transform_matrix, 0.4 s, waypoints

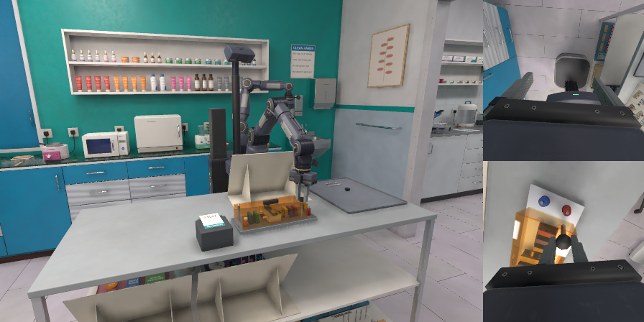R 64 -757 106, 0 -1 -100, 50 -86 1, 26. L 419 151 385, 0 0 -100, 0 -100 0, 110. Base. Camera -479 -1739 537, 26 94 -23, 96 -27 -1
right matrix: 0.864 0.504 -0.001 0.064 0.504 -0.864 -0.010 -0.757 -0.006 0.008 -1.000 0.106; gripper: 0.026
left matrix: 1.000 0.000 -0.001 0.419 0.000 -1.000 0.002 0.151 -0.001 -0.002 -1.000 0.385; gripper: 0.110
base: 0.000 0.000 0.000

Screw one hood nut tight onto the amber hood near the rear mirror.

right matrix: 0.929 -0.369 -0.009 0.064 -0.369 -0.929 -0.004 -0.756 -0.007 0.007 -1.000 0.106; gripper: 0.017
left matrix: 1.000 0.000 -0.001 0.419 0.000 -1.000 0.001 0.151 -0.001 -0.001 -1.000 0.385
